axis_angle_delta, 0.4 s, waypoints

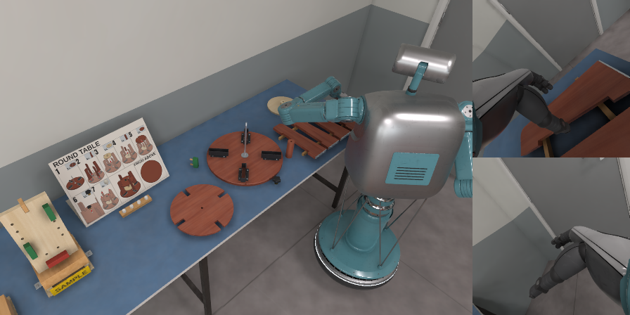R 302 -378 92, 67 70 -25, 72 -69 -2, 96, tips 15 -12 123, 21 106 124, 4 106 125. L 486 158 69, 0 0 -100, -72 69 0, 83, tips 15 2 125, 21 -96 126, 4 -96 125. Base. Camera -1114 666 1216, 72 2 -70, 5 -100 2

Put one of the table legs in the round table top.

right position: 0.0 0.0 0.0
left position: 0.0 0.0 -3.2; rotation: -0.38 0.65 0.66 0.1; gripper: 7.7; thumb: 0.0 -0.4 0.0; index: 0.0 0.5 0.0; middle: 0.0 0.6 0.0
base: 0.0 0.0 0.0
